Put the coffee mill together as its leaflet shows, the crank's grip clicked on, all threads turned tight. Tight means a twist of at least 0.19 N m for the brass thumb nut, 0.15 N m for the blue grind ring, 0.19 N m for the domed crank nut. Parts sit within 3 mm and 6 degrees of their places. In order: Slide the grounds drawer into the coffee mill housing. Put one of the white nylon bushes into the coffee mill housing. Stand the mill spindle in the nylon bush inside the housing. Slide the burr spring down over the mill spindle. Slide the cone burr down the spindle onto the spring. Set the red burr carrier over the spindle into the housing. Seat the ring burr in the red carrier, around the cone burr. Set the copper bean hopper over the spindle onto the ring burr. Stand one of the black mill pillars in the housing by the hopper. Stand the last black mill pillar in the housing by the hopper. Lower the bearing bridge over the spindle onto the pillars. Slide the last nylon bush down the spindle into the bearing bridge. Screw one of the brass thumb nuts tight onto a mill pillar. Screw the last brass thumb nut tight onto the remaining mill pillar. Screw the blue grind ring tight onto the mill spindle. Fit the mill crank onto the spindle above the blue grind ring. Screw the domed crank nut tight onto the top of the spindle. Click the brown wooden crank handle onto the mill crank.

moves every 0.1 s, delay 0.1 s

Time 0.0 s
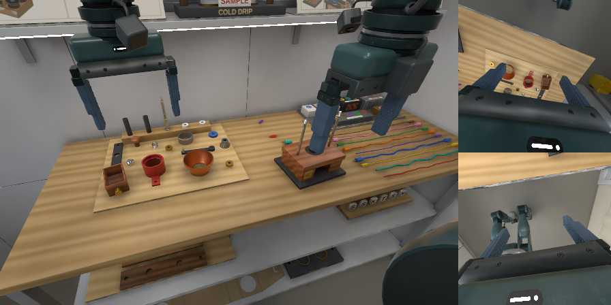C537 R543546317500600501593499536110e610504285 L461545332500600501407500463110e415504274 E478538

hold
E496490
E486465
E473434
E464412
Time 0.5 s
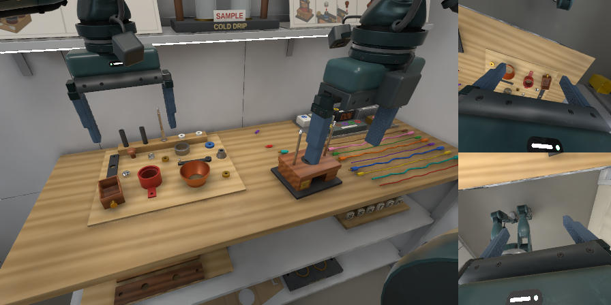C531 R538549318500600501591499541110e607507289 L456548329500600501409500459110e413507269 E475531

E464410
E472430
hold
hold
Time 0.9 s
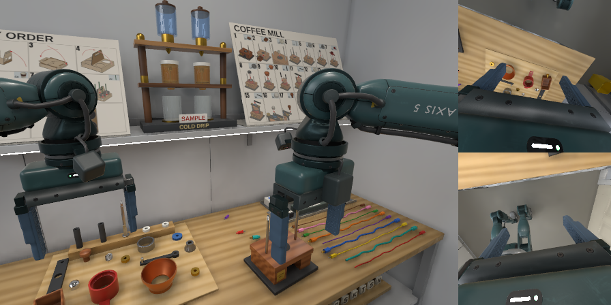C513 R527556321500600501586499551110e599514301 L444555323500600501415500448110e408514258 E468514

hold
hold
hold
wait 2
B501499497
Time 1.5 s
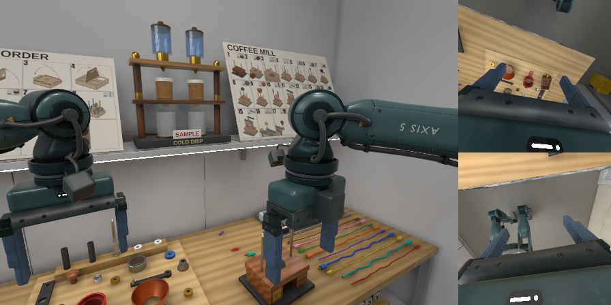C511 R526557322500600501585499553110e598515302 L443556322500600501415500447110e408515257 E467512

B503498490
B507495479
B511492468
B515489457
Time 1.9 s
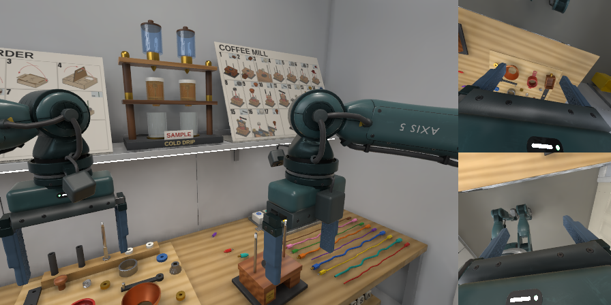C511 R526557322500600501585499553110e597515303 L443556322500600501415501447110e407515255 E467512

B518486447
B521484439
B523483433
B524481427
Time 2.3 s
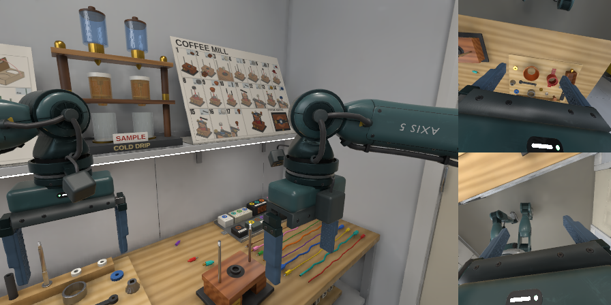C511 R526557322500600501585499553110e596515303 L443556322500600501415500447110e407515253 E467512

B525480423
B526479421
B526479421
B526479422
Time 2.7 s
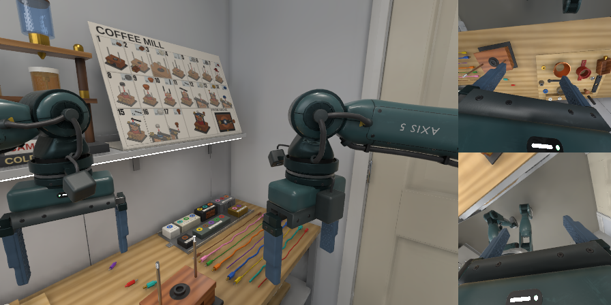C511 R526557322500600501585500553110e595515303 L443556322500600501415500447110e407515252 E467512

B525481425
B524482429
B521483435
B519485443
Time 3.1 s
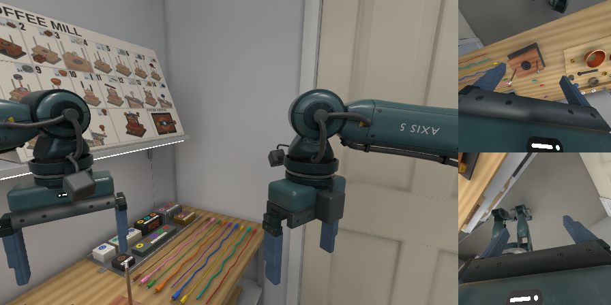C511 R526557322500600501585500553110e596515303 L443556322500600501415500447110e407515253 E467512

B516488452
B513491461
B509493472
B506496483
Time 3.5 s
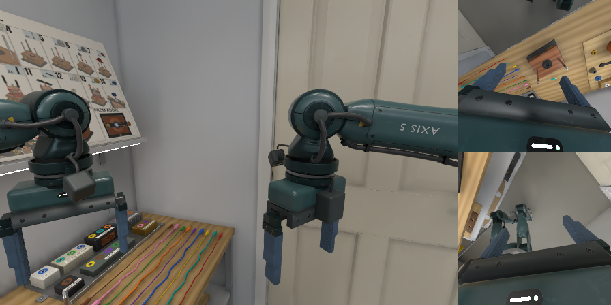C511 R526557322500600501585500553110e597515302 L443556322500600501415500447110e407515255 E467512

hold
hold
hold
hold
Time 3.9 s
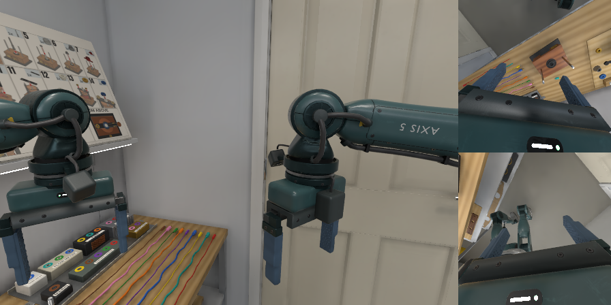C511 R526557322500600501585499553110e598515302 L443556322500600501415500447110e408515257 E467512

hold
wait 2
E508503
E530510
E562522
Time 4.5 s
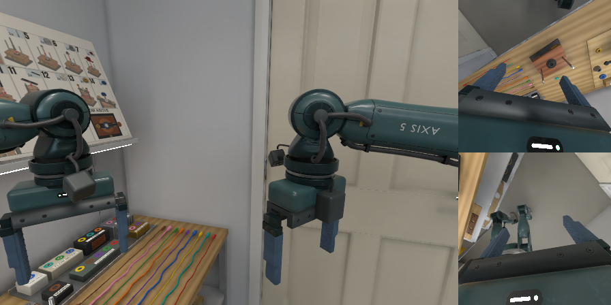C511 R526557322500600501585499552110e598515302 L443556322500600501415500447110e408515257 E468512

E596534
E624544
E642551
E649553
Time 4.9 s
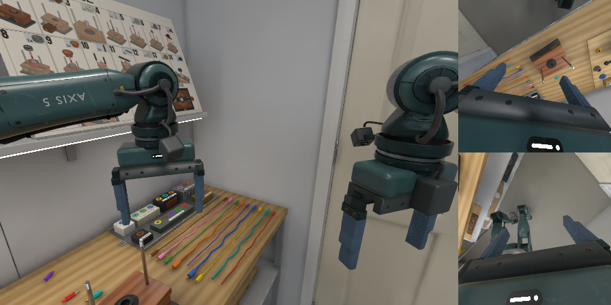C518 R557554307500600501598499521110e618512264 L478553335500600501402500479110e423512285 E487519

E642551
E625544
E597534
E561521
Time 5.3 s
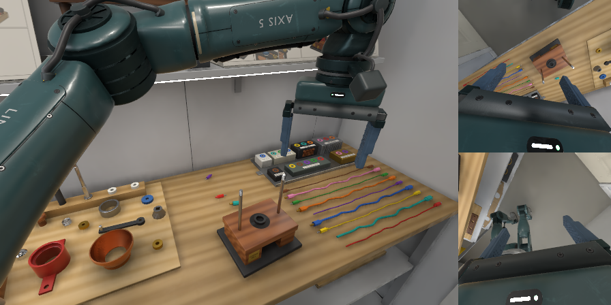C531 R592549259501600500592499461110e617507189 L544548327501600501408500539110e471507318 E522531

hold
hold
hold
hold
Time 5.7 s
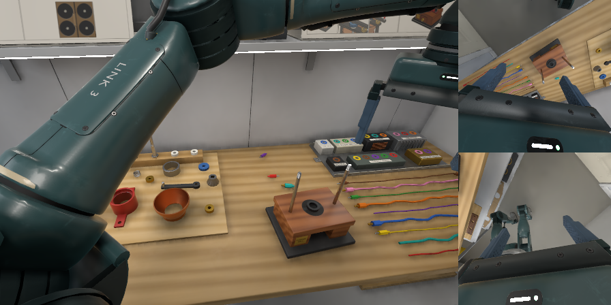C535 R597547239501600500582499442110e607505165 L564546316501600500418500557110e490505322 E534535

hold
hold
L492503501499494500464
L481507502499486501500
L464512505498475502500
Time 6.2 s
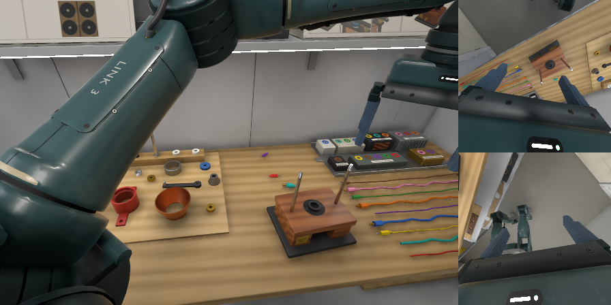C535 R597547239501600500582500442110e607505165 L562547316501600500415501552101e489505323 E535535

L451517507496466502500
L442520508495459501500e440501520
L439521508495457500500e434503516
L439521508495456500500e431507511
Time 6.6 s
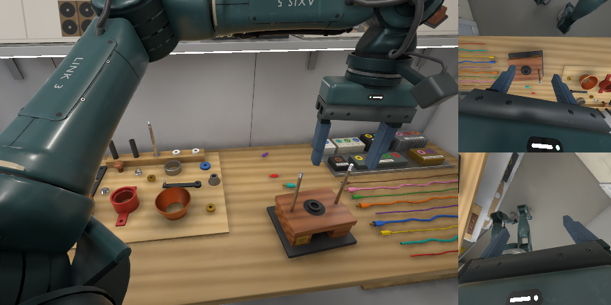C535 R597547239501600500582500442110e607505165 L541555319501600494400501503074e470505331 E535535

L440521508494456500500e429511505
L440521508494456499500e428515499
L440521509495456498500e426521492
L441521510497456497500e426528485
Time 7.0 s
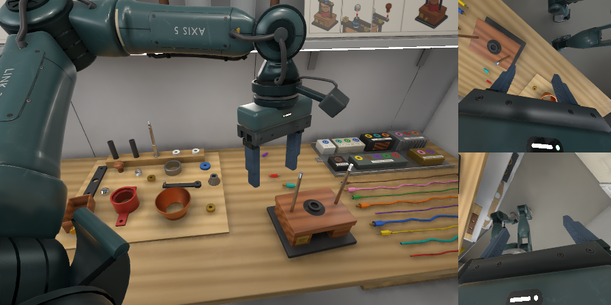C535 R597547239501600500582500442110e607505165 L512565324511599489424501435074e431512333 E535535

L442521510497456497500e427536478
L442521510497456496500
L441521511498456496500
L441521512500457496500
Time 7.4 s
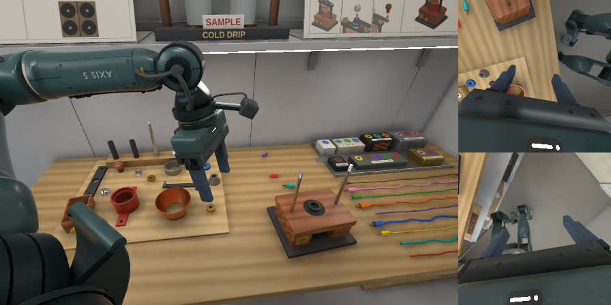C535 R597547239501600500582500442110e607506165 L490574327522597494472500404074e407526325 E535535

L439522514501456496500
L438522519501456496500e465568438
L437521522501456496500e478559437
L435521521503455497500e487552435
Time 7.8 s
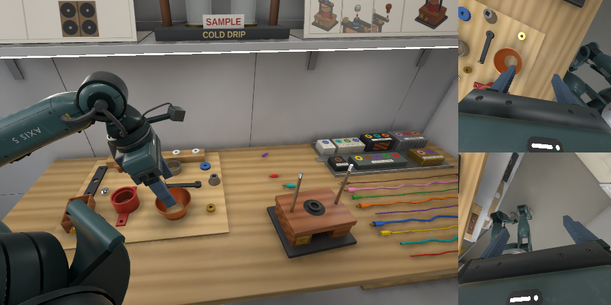C535 R597547239501600500582500442110e607505165 L461584335529595513543499410074e384560294 E535535

L433521517504456498500e495541436
L434521513504456498500e500532438
L435522509504456498500e500514441
L434522508505455499500
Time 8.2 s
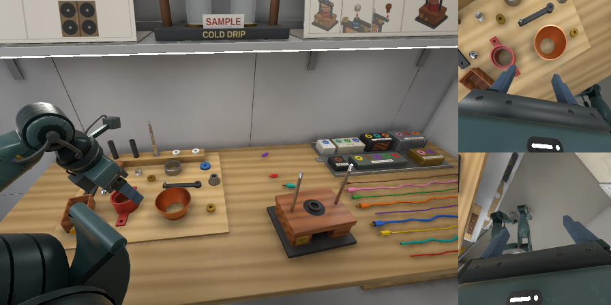C535 R597547239501600500582499442110e607505165 L437592340521593532585499447074e383573274 E535535

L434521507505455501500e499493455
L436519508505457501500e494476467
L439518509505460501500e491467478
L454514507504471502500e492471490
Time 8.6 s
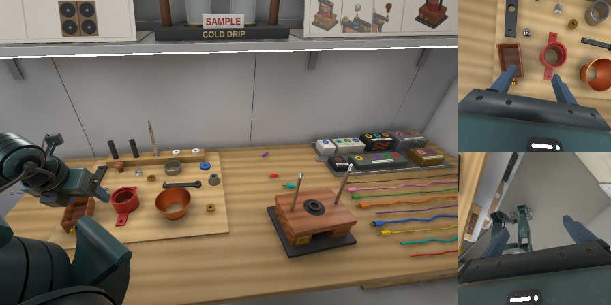C535 R597547239501600500582499442110e607505165 L410601344496590544600499510074e382570254 E535535

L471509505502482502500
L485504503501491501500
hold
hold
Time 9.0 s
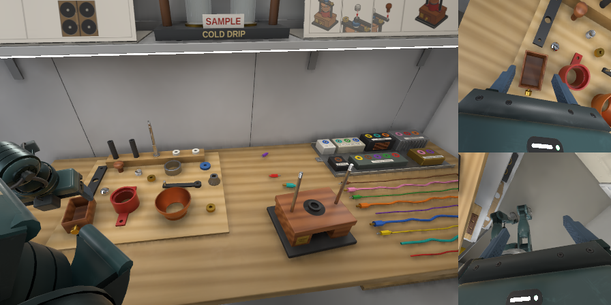C535 R597547239501600500582499442110e607505165 L399605345485588544595500533074e380563251 E535535

hold
hold
L505500498e499497499
L511501494e498491499
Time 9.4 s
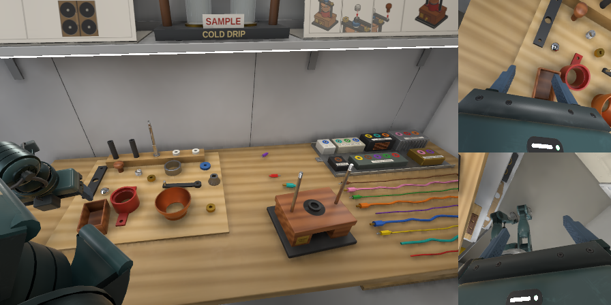C535 R597547239501600500582499442110e607505165 L399605345485588544595500533074e380563251 E535535

L519502489e496481499
L524503486500501500500e495476499
L522502488500502500500e497484500
L515502492
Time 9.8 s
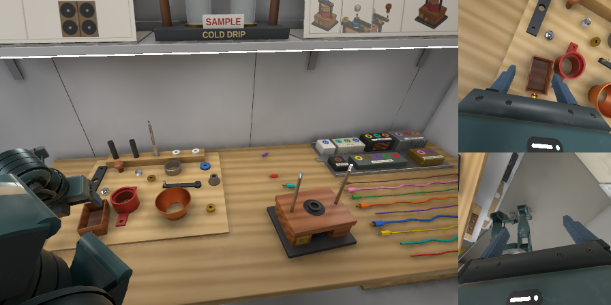C535 R597547239501600500582499442110e607505165 L408605341485588544595500531074e379556251 E535535

L507501496
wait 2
L500500500
L500501500
L501503500e499496502
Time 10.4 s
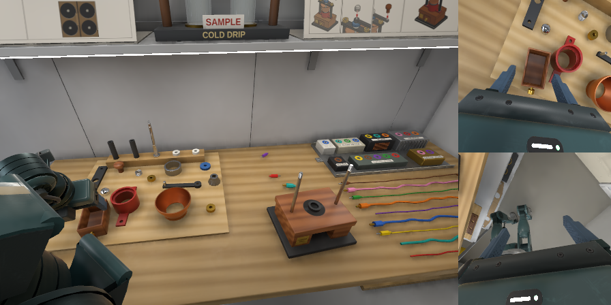C535 R597547239501600500582499442110e607505165 L411606339486588545595500531074e378555251 E535535

L502507499e498492502
L503513499e498489506
L504517498e497485508
L503520498e497487508
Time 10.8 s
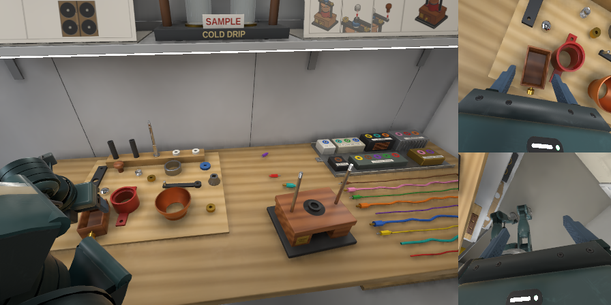C535 R597547239501600500582499442110e607505165 L411609339485588544595500531074e378552252 E535535

L501519499e499495508
L500515500
L500510500
L500505500
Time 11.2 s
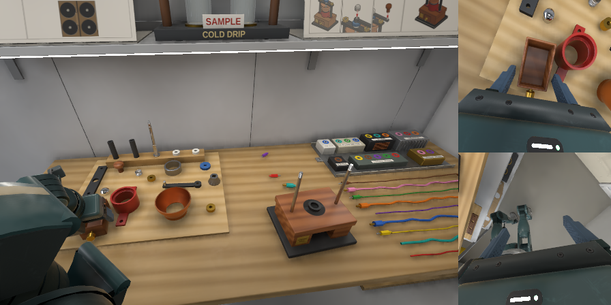C535 R597547239501600500582499442110e607505165 L412617338485588544595500531074e377549256 E535535

hold
hold
hold
L500499500
L500498500
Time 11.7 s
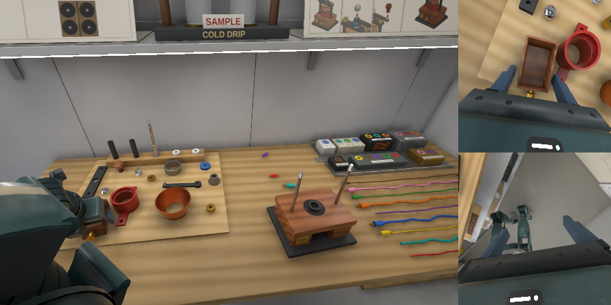C535 R597547239501600500582499442110e607505165 L412618338486588545595500531074e377549256 E535535

hold
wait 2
L500500500500500500460
L500500500500500500460
L500500500500500500460
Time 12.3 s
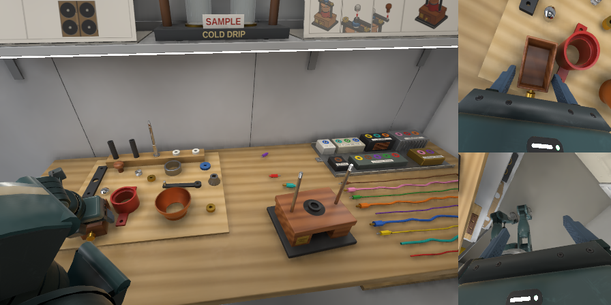C535 R597547239501600500582499442110e607505165 L412617338486588545595500531074e377549256 E535535

L500500500500500500460
L500500500500500500460
L500500500500500500490
L500499500500500500490
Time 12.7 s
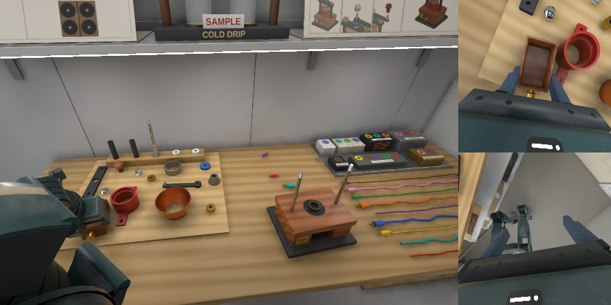C535 R597547239501600500582499442110e607505165 L412617338486588545595500531055e377549256 E535535

L500498500500500500490
L499495501
L499492502
L498489503
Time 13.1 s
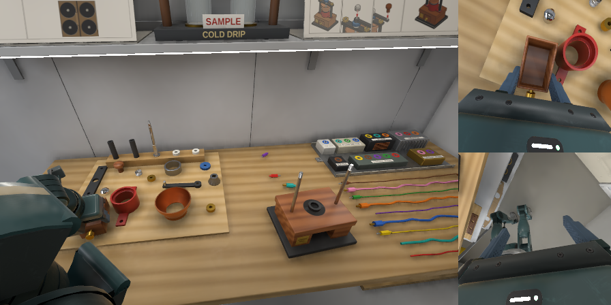C535 R597547239501600500582499442110e607505165 L412616339486588545595500531055e377549255 E535535

L497486504
L497485505
L498484505
L500484505
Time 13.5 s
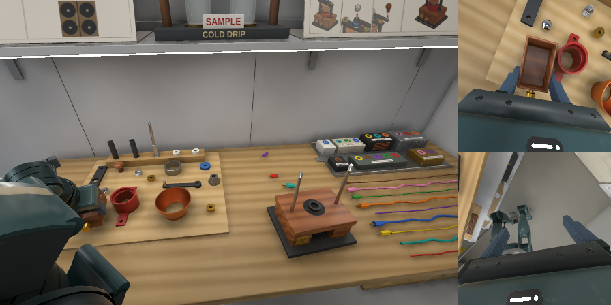C535 R597547239501600500582499442110e607505165 L411610340486588544595500531055e377547255 E535535

L502486505
L504489506
L506492507
L509493508500501500500e499505512
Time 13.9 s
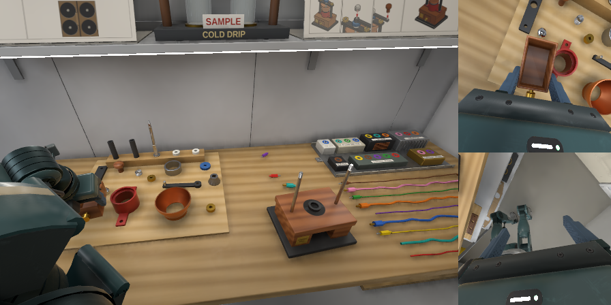C535 R597547239501600500582499442110e607505165 L412604343486588544595500531055e377546257 E535535

L512495509e499504516
L515495510e499500521
L518495510e500500525
L521495510500501500500e501503526
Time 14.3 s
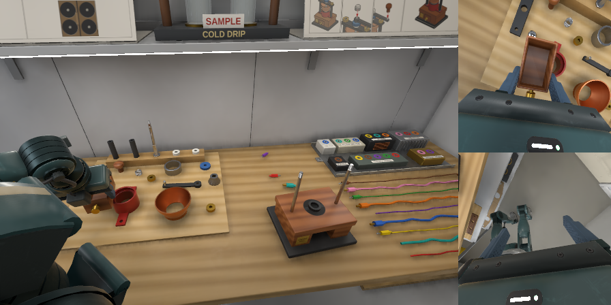C535 R597547239501600500582499442110e607505165 L417602347486588545595500530055e376546264 E535535

L525495511
L530495511
L536496511500501500500
L545496510
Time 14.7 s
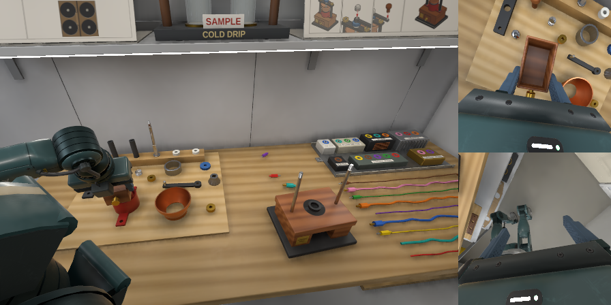C535 R597547239501600500582499442110e607505165 L429600351486588545596500529055e377547278 E535535

L553497508
L563497502500501500500
L571498494
L574498485
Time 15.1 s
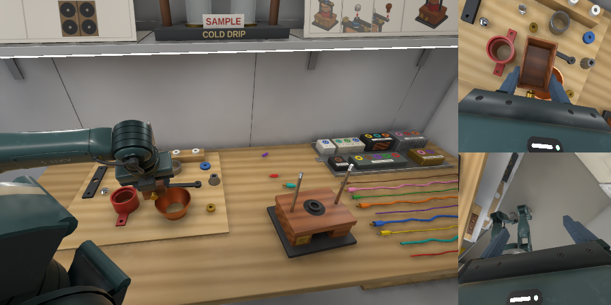C535 R597547239501600500582499442110e607505165 L454598353487588545596500528055e387544304 E535535

L573499476500501500500e568490565
L569500468e574489556
L561500463e576492543
L551499461500501499500e570496530
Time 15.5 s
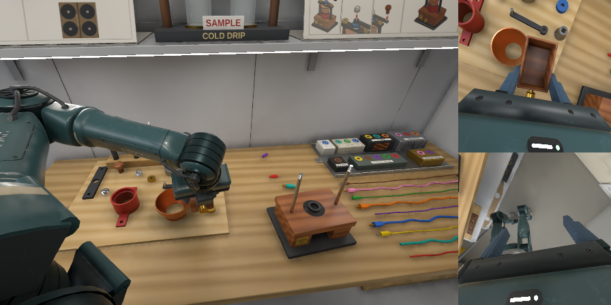C535 R597548239501600500582499442110e607506165 L484599342487588545596501527055e415540332 E535535

L542499460e566498520
L533500461e561496512
L526500464500501500500e555491506
L521499468e548486502
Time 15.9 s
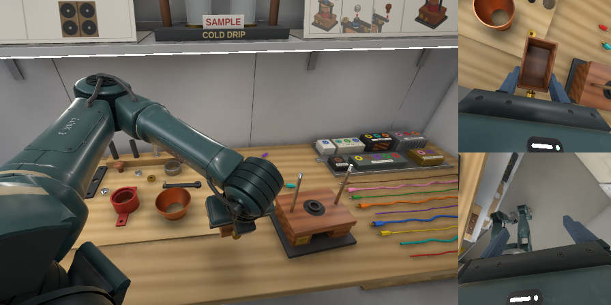C535 R597547239501600500582499442110e607505165 L501598325488588546597500526055e444538342 E535535

L516499471e542483498
L513500474e537486496
L510500476e533487494
L508499479499501500500e526488494
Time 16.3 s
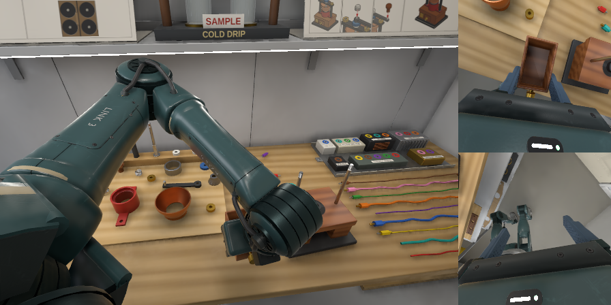C535 R597547239501600500582499442110e607505165 L508598312488588546597500525055e463532341 E535535

L506499481
L505500483500501500500
L505500485
L506500486
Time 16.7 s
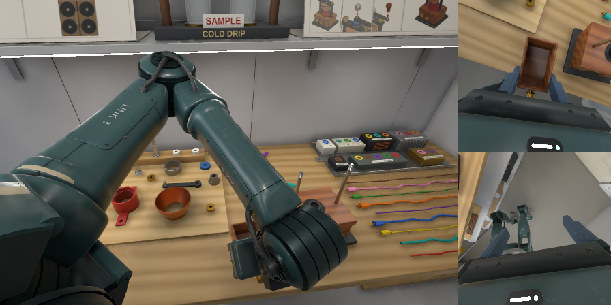C535 R597547239501600500582499442110e607505165 L510597304489588546597500524055e474529339 E535535

L507499488e517495494
L513500491500501500500e519486491
L522501494e521487489
L528502496
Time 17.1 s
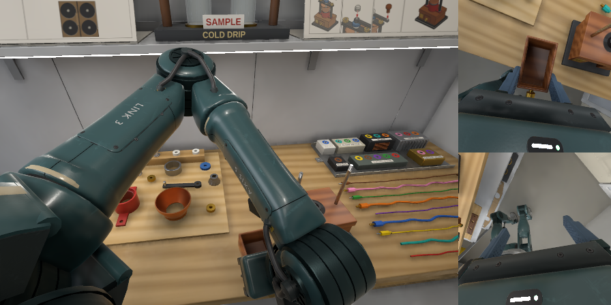C535 R597547239501600500582499442110e607505165 L515598300489588546597500523055e482527336 E535535

L530502499
L530504501500501500500
L529506503
L529507505500501499500
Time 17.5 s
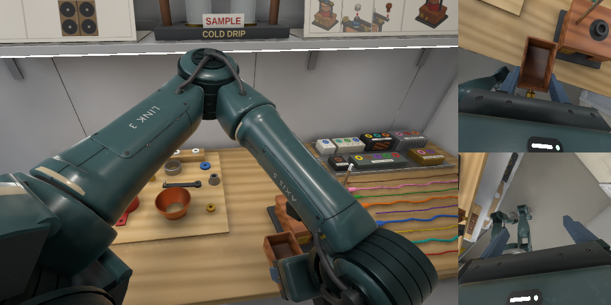C535 R597547239501600500582499442110e607505165 L528599299489588546597501523055e490527331 E535535

L529508507500501499500
L529509507
L529509508500501500500
L529509508
